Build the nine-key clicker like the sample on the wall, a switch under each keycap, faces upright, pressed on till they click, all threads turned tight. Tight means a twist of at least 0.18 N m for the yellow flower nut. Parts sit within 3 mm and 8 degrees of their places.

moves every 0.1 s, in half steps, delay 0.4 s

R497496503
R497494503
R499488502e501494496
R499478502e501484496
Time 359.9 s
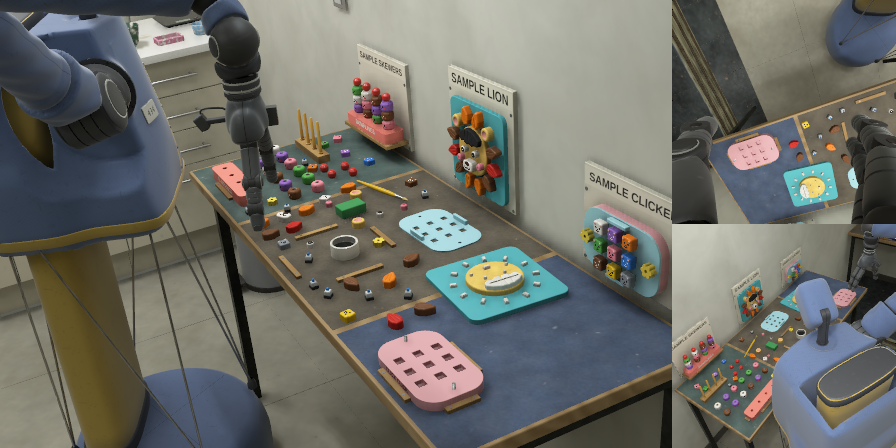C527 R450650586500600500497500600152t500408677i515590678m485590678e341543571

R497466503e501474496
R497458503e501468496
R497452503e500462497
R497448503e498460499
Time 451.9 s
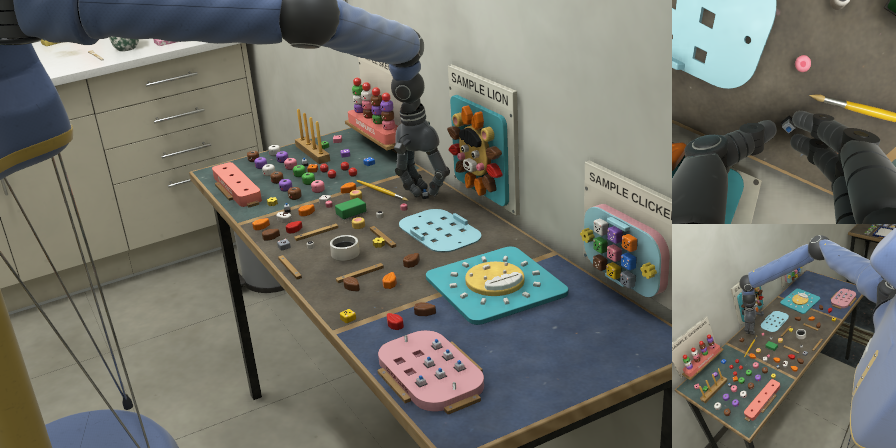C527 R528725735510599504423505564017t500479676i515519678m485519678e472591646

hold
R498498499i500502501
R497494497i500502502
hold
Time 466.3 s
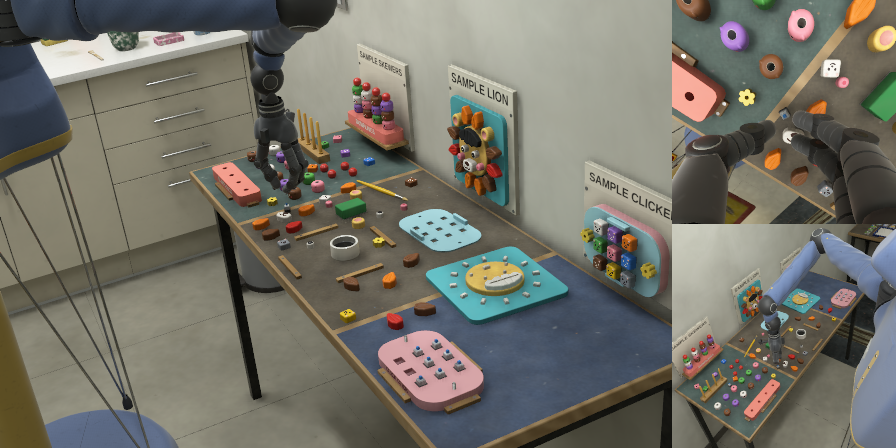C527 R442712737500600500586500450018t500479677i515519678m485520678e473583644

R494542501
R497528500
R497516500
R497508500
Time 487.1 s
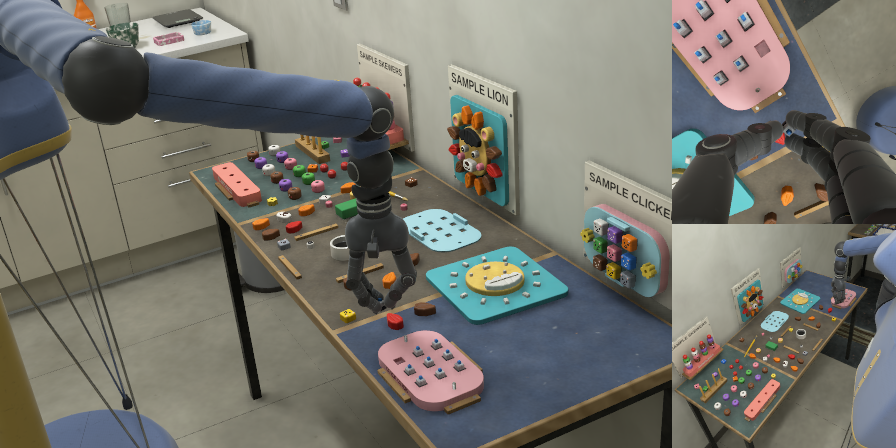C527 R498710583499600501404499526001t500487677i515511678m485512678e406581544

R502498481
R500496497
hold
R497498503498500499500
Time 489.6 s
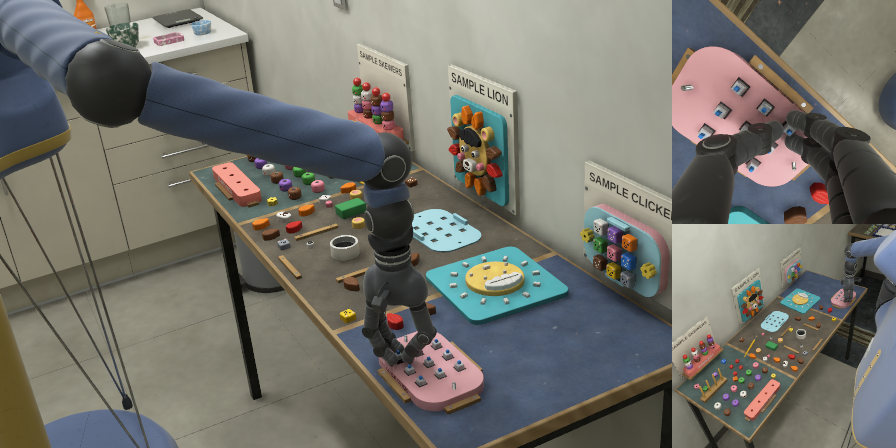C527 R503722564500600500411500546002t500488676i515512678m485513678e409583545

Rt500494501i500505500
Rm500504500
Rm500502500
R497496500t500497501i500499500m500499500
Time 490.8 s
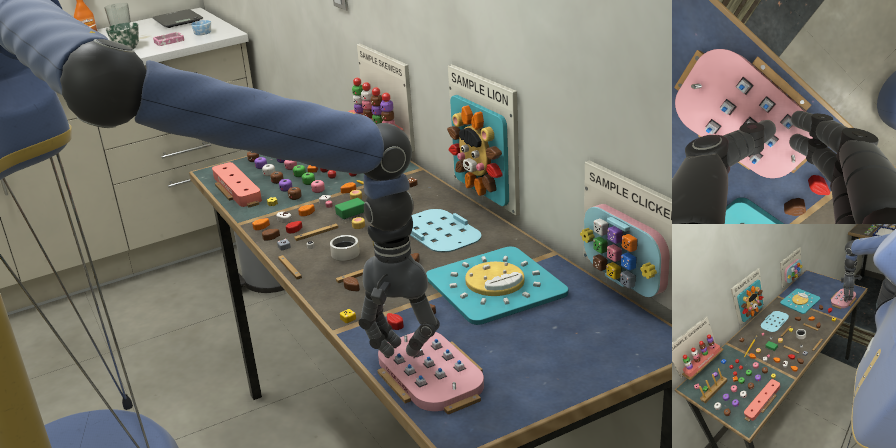C527 R503717564499600500411499546016t500479677i515518678m485518678e407582544

R499496502
hold
hold
Rt500490503i500510503m500510503
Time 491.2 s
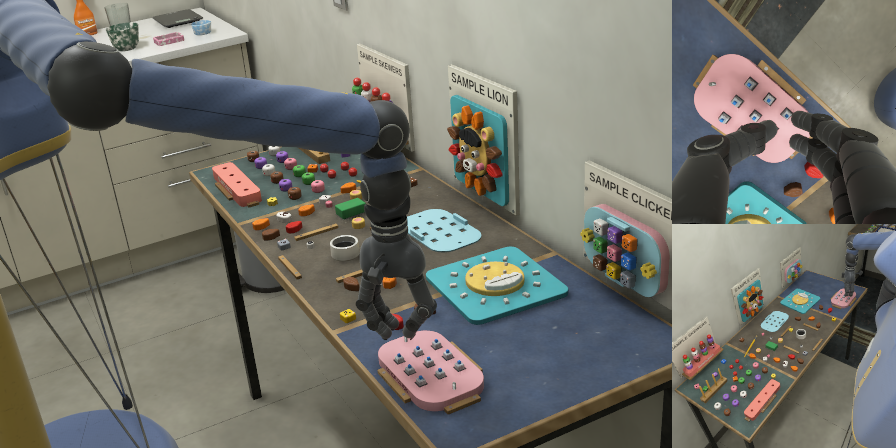C527 R502708564500600500411500546015t500480677i515518678m485518678e403582542

Rt500470507i500534507m500534507
Rt500443504i500551504m500557504
Rt500444497i500559496m500558496
Rt500458492i500542493m500540493
Rt500480493i500522494
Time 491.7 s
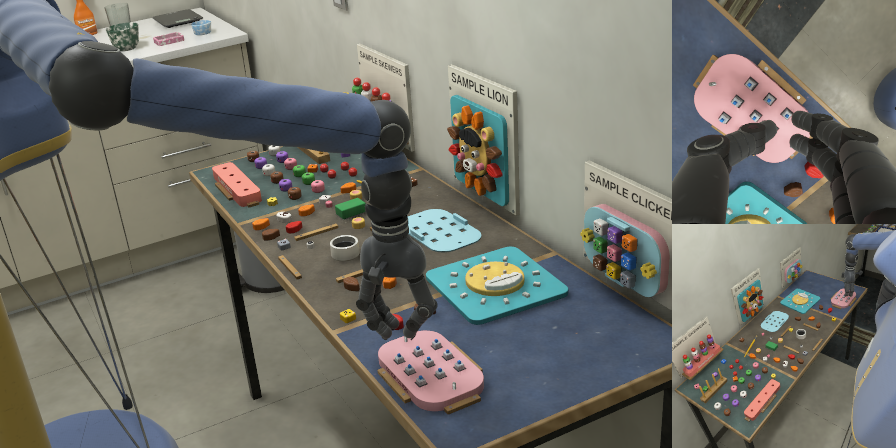C527 R503708564499600500411499546019t500478678i515520679m485520679e404582542

Rt500492497
Rt500498499m500502499
R497498503500502500500t500504500i500496500m500496499
R500498518500508500500t500506500i500495500
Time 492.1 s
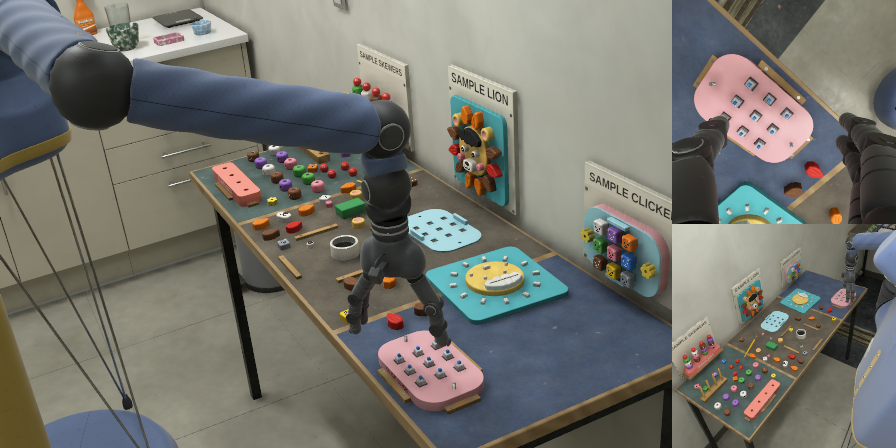C527 R503708564499600500411499546152t500412678i515587680m485587680e404582542

R507498539500518500500t500505500i500495500m500496500
R515498577498536499500t500504500i500496500m500496500
R521500607498552499500t500501500i500499500m500499500e556508535
R524502620500558500500t500504501i500497501m500496501e561508542
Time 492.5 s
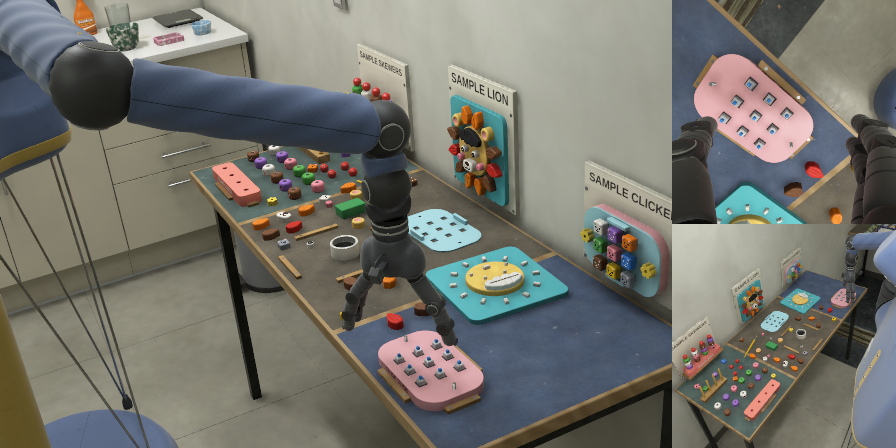C527 R503709565499600500412499547152t500411677i515587678m485587678e404582542

R527500620500560500500t500499500i500500499m500500499e571502550
R525500621500560500500t500502501i500497501m500497501e574496555
R524500617500560500500t500500499i500500499m500500499e570492557
R522500619503560500500t500502500i500499500m500498500
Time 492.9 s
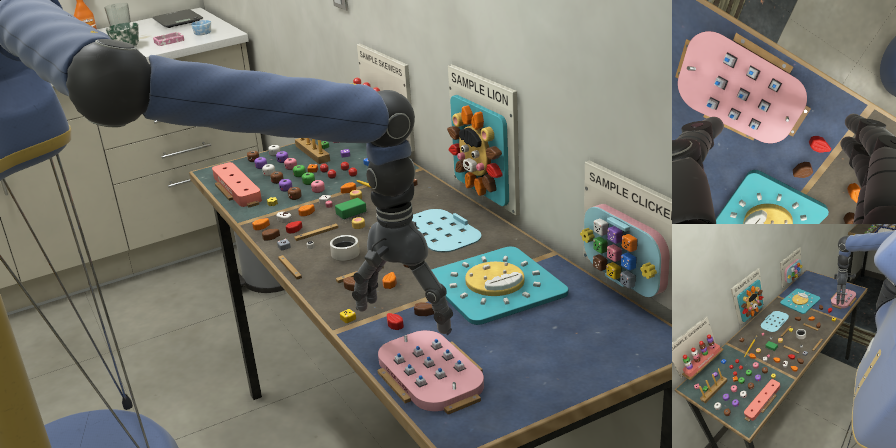C527 R506709580500600500426500568145t500416677i515583678m485583678e410583546

R522500619503558500500t500499499i500501499m500501499
R524498620500560500500t500500499i500501500m500501500
R524498617500560500500
R525496618501558498500
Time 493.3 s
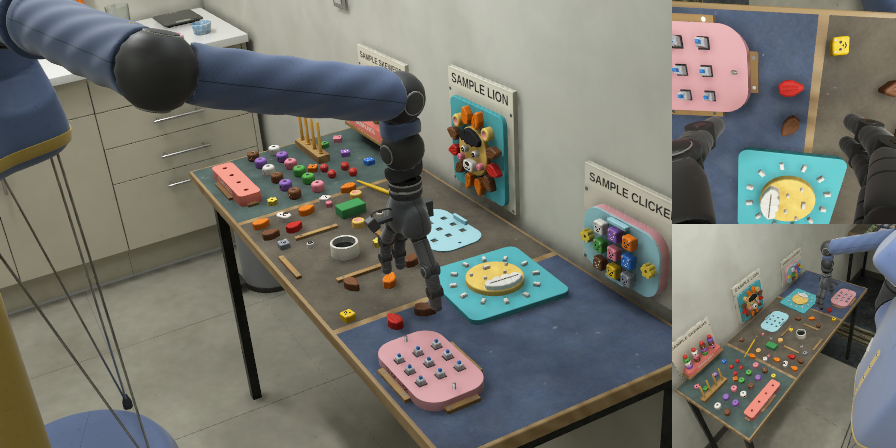C527 R513710609500600499470501595141t500417677i515581678m485581678e428582560

R524496620501560498500e567486583
R524496617500560500500e567486593
R525494618501560498500e564490593
R524496617501558498500e555494594
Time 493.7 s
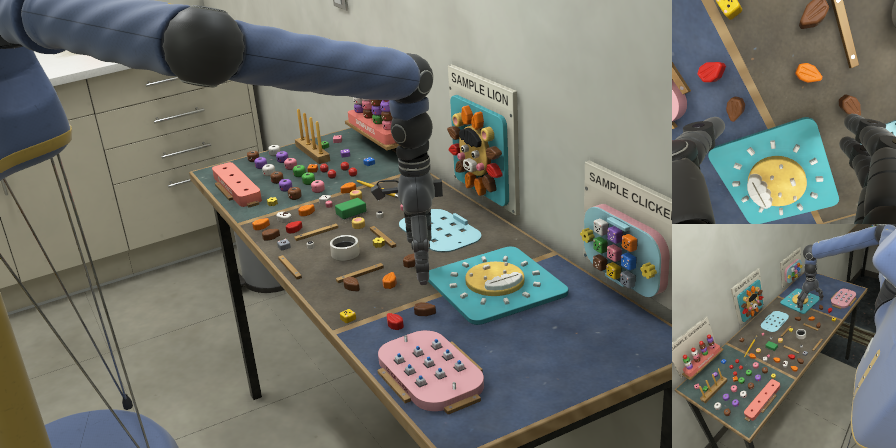C527 R518711632500600499509501600142t500417676i515582678m485582678e440579572

R522496616501558498500
R522496613500556500500
R521496604500552500500
R514504575501538498500
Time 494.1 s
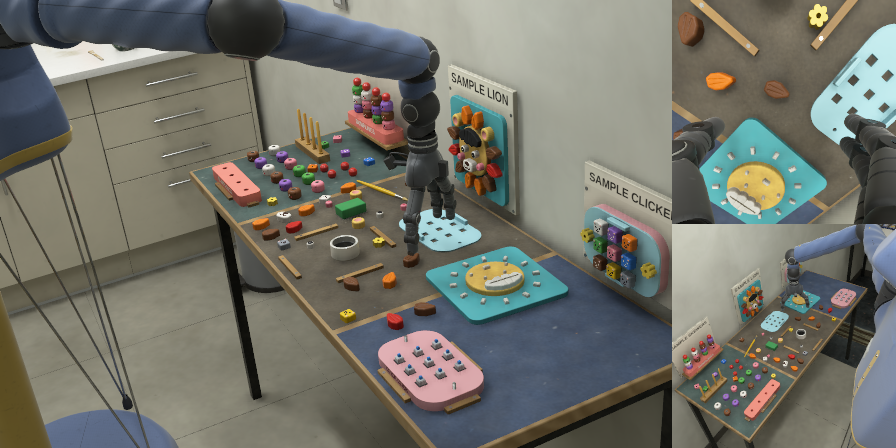C527 R525711662500600499558500582142t500417676i515582678m485582678e457576596

R506510543501522498500
R500506516501510498500
R497498503
hold
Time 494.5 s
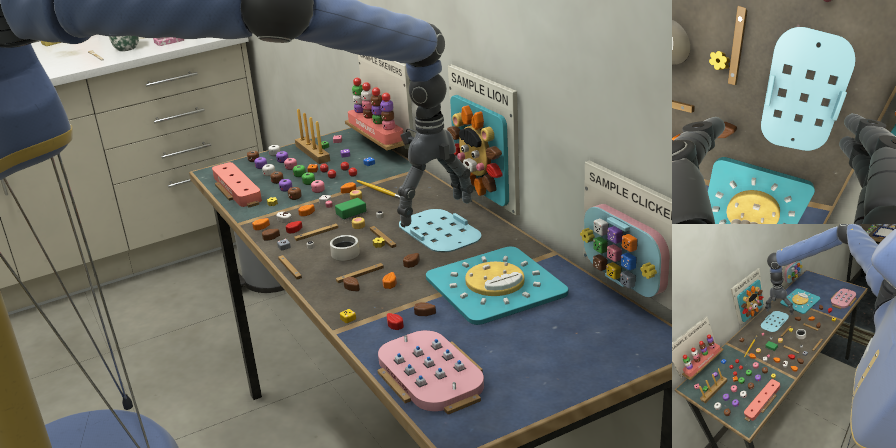C527 R530711686499600499585501552142t500417676i515582678m485582678e465577614

R497496500
R497500503
R498518506
R499536507e509516528
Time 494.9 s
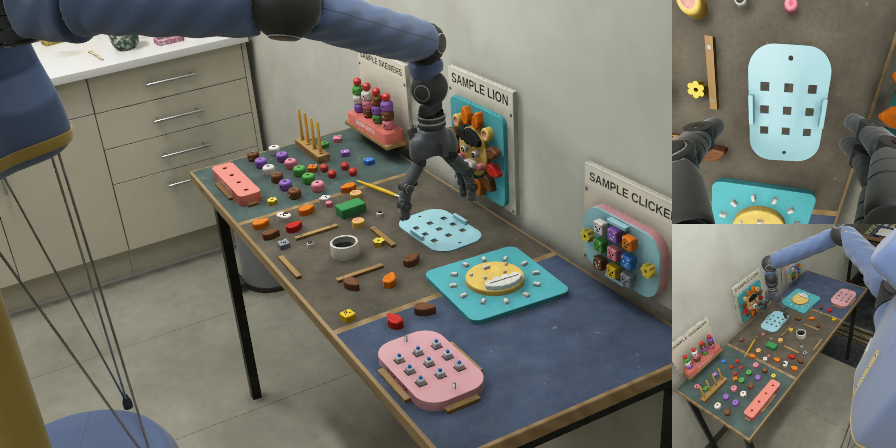C527 R531713690500600500589500546142t500417676i515582678m485582678e466578616

R499544507e510518532
R498544506e505522525
R496532502e505518519
R498518499
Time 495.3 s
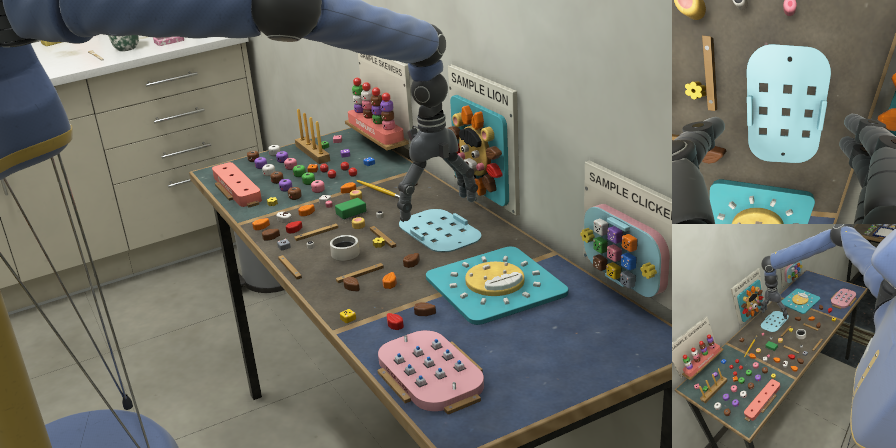C527 R531715691500600500589500546142t500417676i515582678m485582678e466579617

R496508499
R496506499
hold
hold
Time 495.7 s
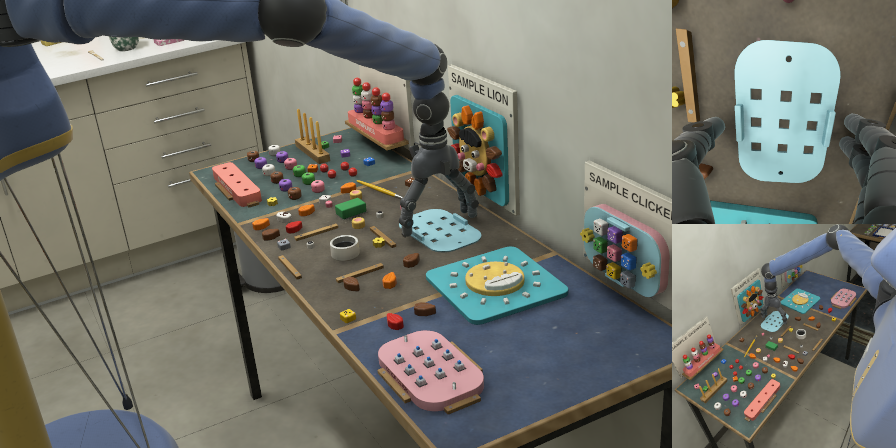C527 R532725692500600500589500546142t500417676i515582678m485582678e468582622

hold
hold
hold
hold
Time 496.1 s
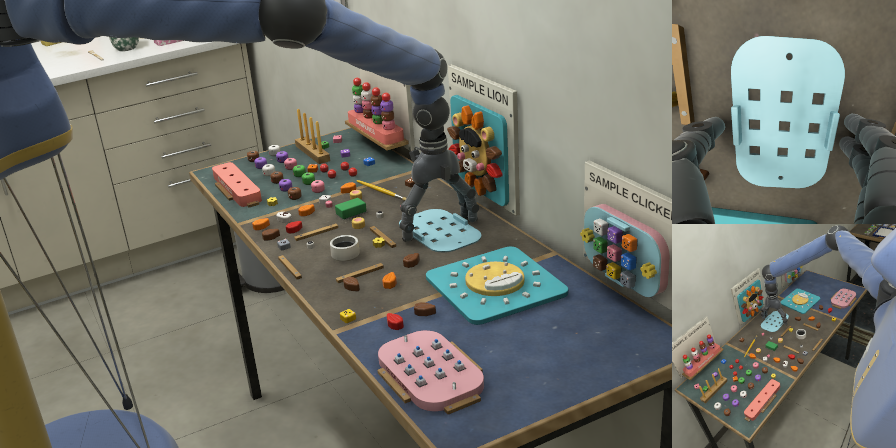C527 R531727691500600500589500546142t500417676i515582678m485582678e468583622

R496494499
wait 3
Rt500506501i500495500m500495500
hold
Ri500496500m500496500
Rt500502500i500496500m500496500
Ri500496500m500496500
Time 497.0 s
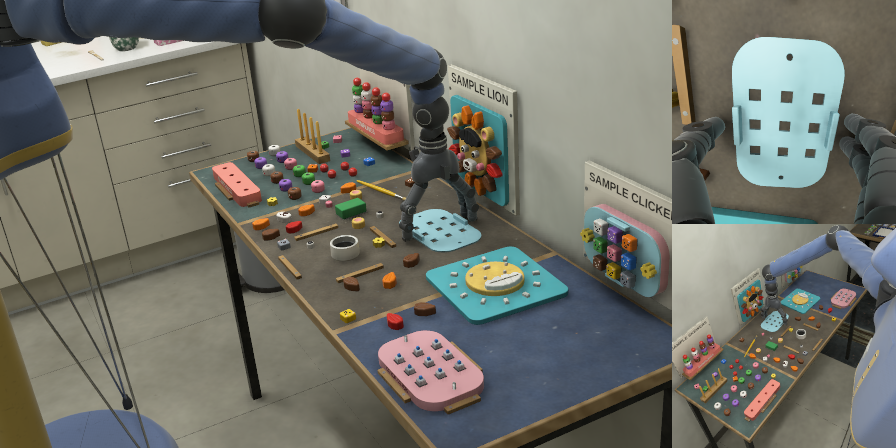C527 R531726692500600500589500546142t500417676i515582678m485582678e468583622

Rt500502500i500496500m500496500
Rt500503500i500496500m500496500
Rt500503500i500496500m500496500
Rt500503500i500495500m500495500
Rt500498500i500500499m500495500
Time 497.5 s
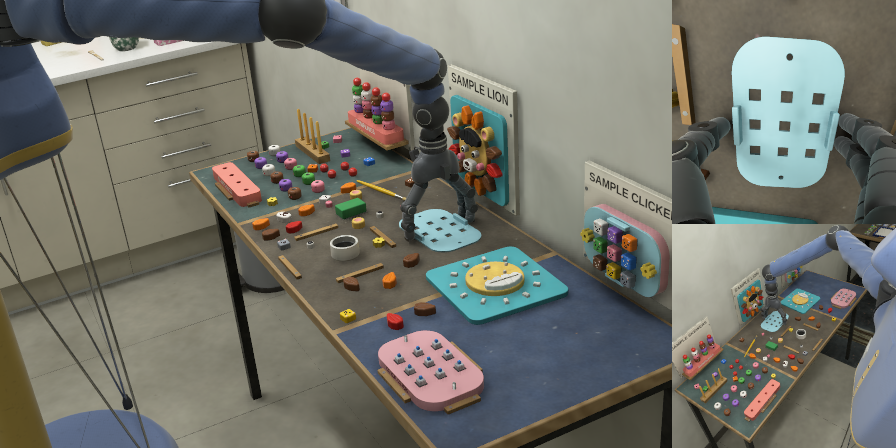C527 R531726692500600500589500546127t500424677i515573678m485573678e468583622

Rt500503501i500497501m500497501
Rt500513501i500492501m500493501
Rt500522502i500485502m500487502
Rt500522501i500484501m500485501
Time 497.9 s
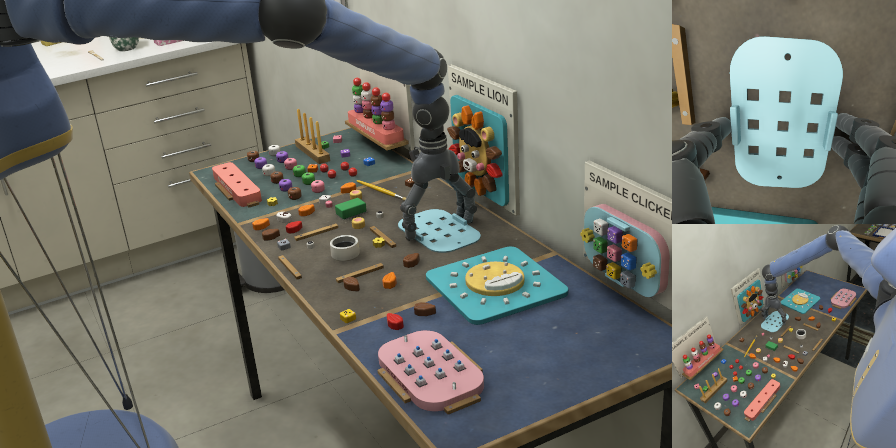C527 R531726691500600500589500546122t500425677i515570678m485569678e468583622

R494492498t500522501i500482501m500482501
R490486497
R488472496
R488456496t500522501
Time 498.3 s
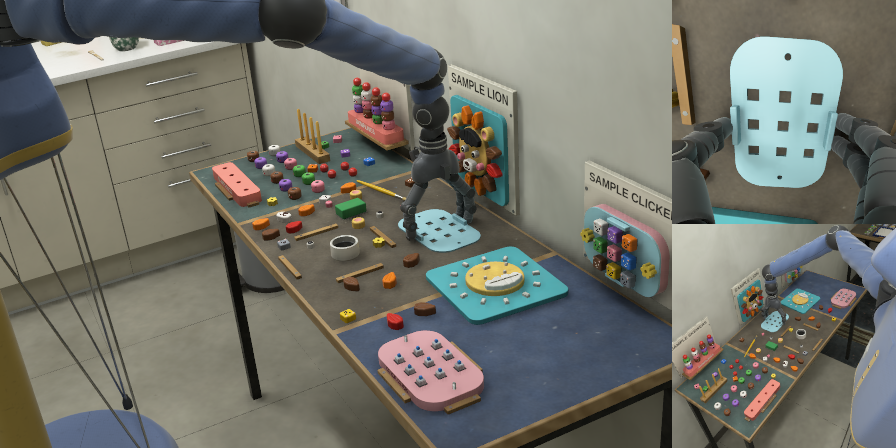C527 R531726692500600500589500546118t500428677i515569678m485569678e468583622

R492444488
R500436477
R499446448
R493466410500502500500
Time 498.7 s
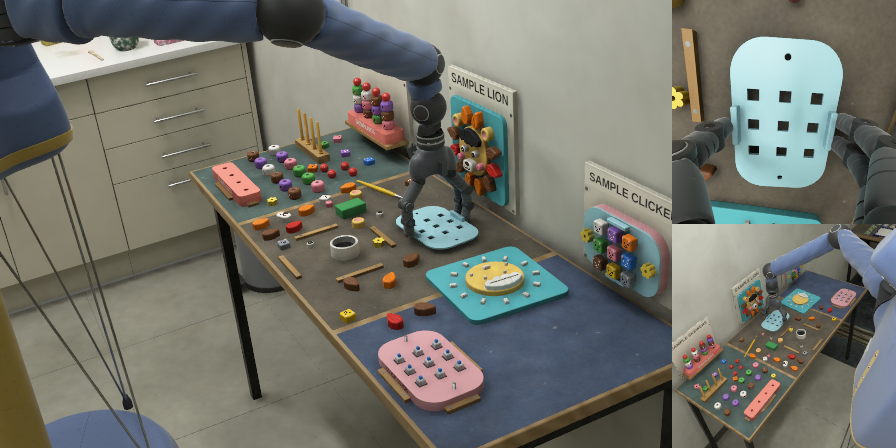C527 R530723691500600500589500546118t500428677i515569678m485569678e467582620

R488484382e463494419
R484492374
R481494377
R480496376499502502500
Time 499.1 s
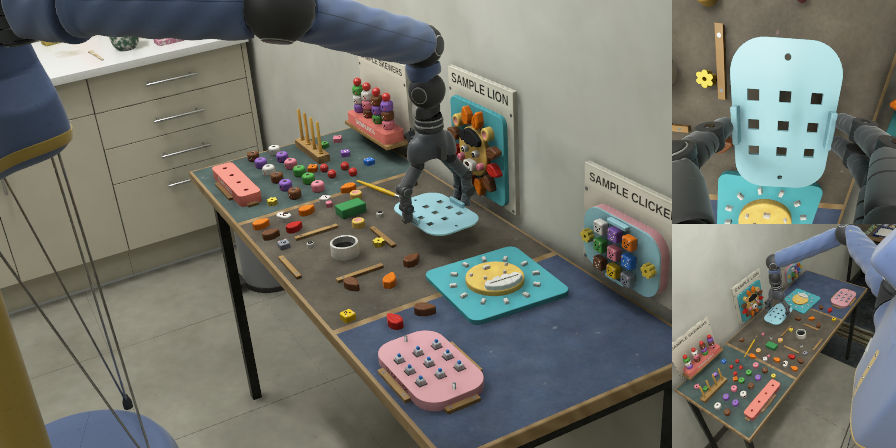C527 R530711682500600500589500546118t500428677i515569678m485569678e464578611

R480496378
R483496378
R483496375
R480496376500502500500
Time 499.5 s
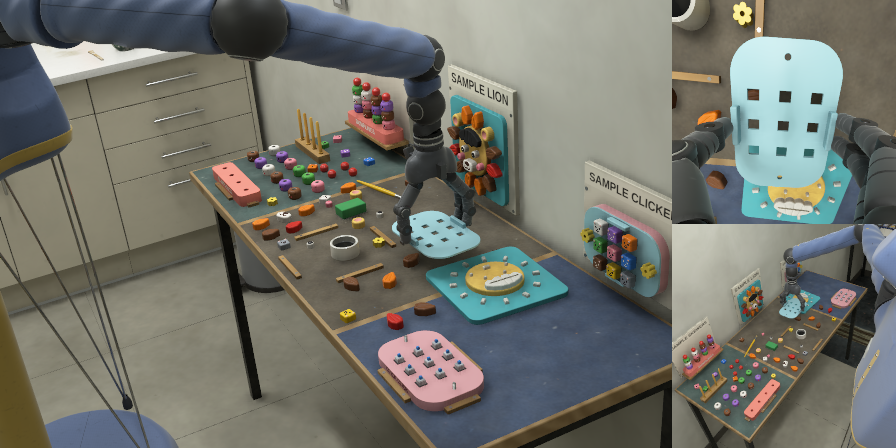C527 R526710651500600500589500545118t500428677i515569678m485569678e451578586

R480496378
R480496376
R481496377e454510458
R483496375
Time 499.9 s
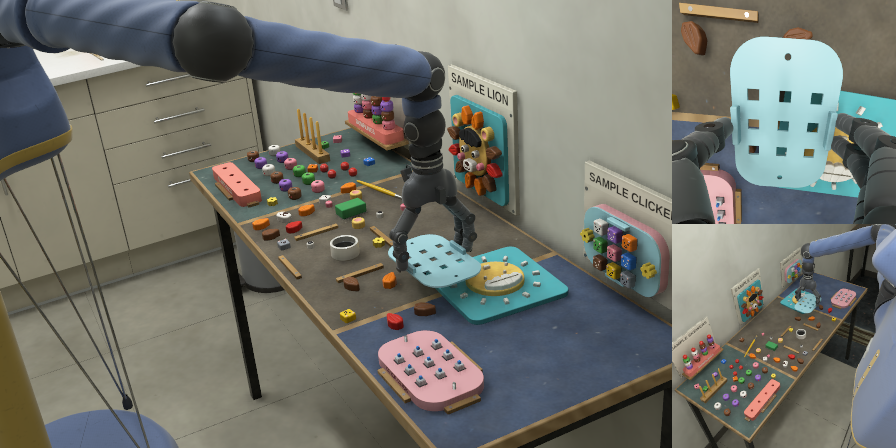C527 R523710627500600500589500545118t500428677i515569678m485569678e441579573

R483496378498502499500
R480496378
R481496381e469506475
R482494385e475506480
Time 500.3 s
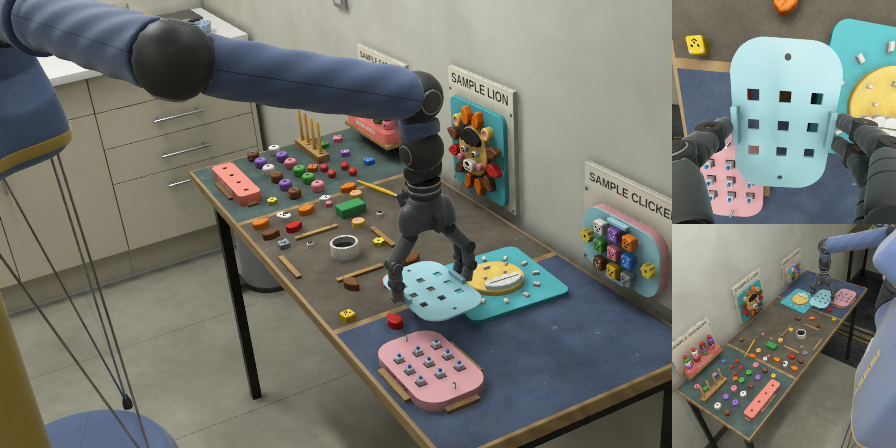C527 R520710599500600501590500544118t500428677i515569678m485569678e428581560

R485498408e486502489
R489506440497502500500e499500502
R494508469
hold
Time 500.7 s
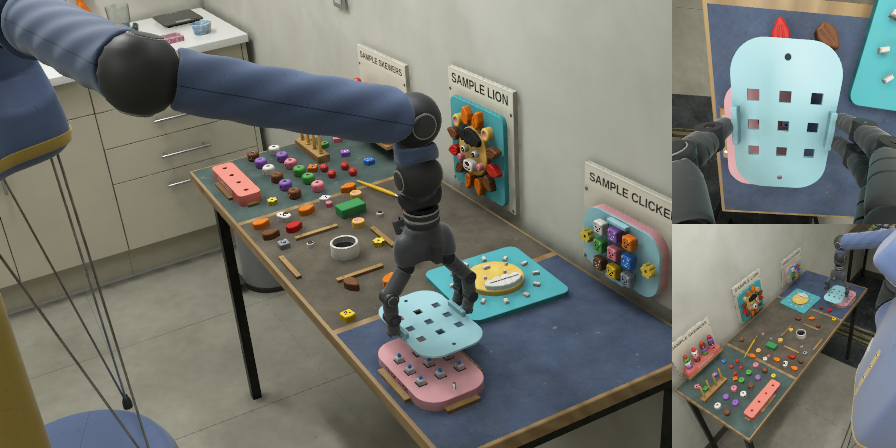C527 R516710572500600500590500544118t500428677i515569678m485569678e418582551

R497498500
hold
hold
hold
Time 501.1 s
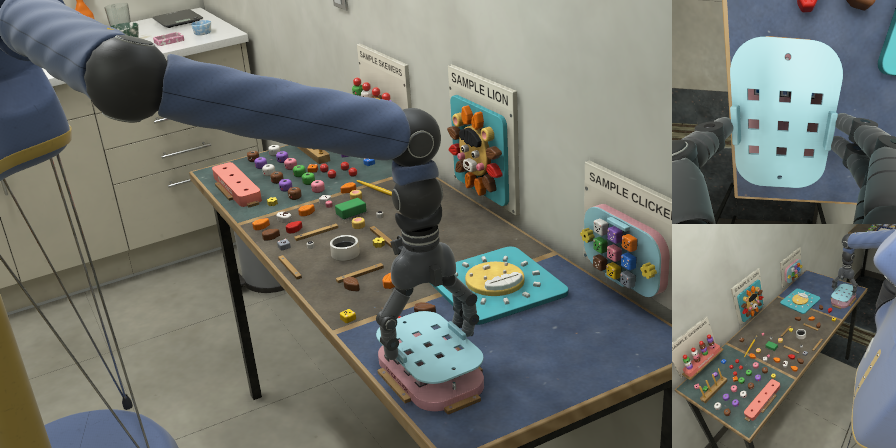C527 R514712560500600500590500543118t500428677i515569678m485569678e414582549

hold
R497496503
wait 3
R496504499501500498500
R496512499
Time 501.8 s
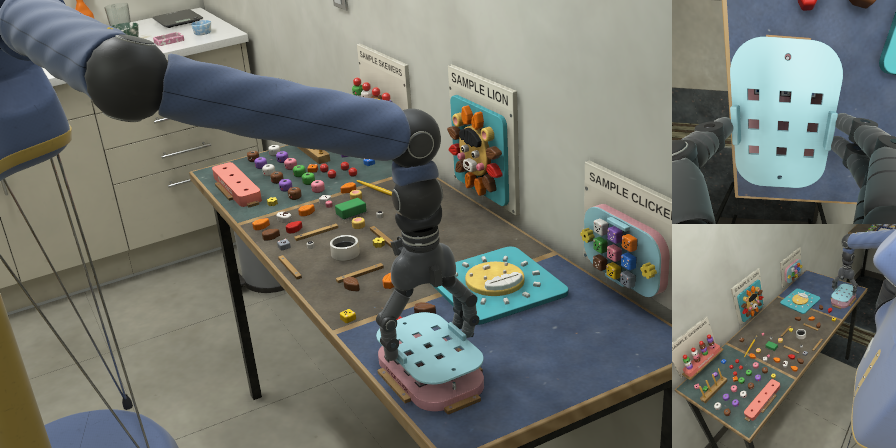C527 R515712560500600499590500543118t500428677i515569678m485569678e414582549

R496514499
R499512502
R496512502
R496512502
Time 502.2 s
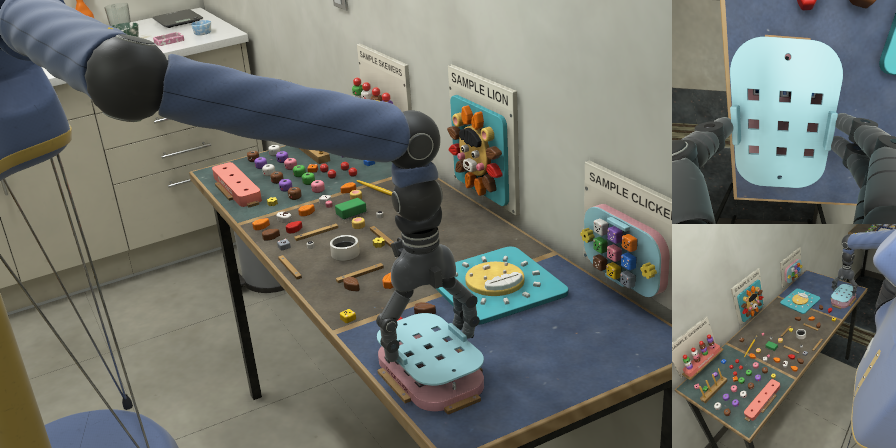C527 R514714560500600500590500543118t500428677i515569678m485569678e414582549

R497510500
R497508500
R496508499
R496508499
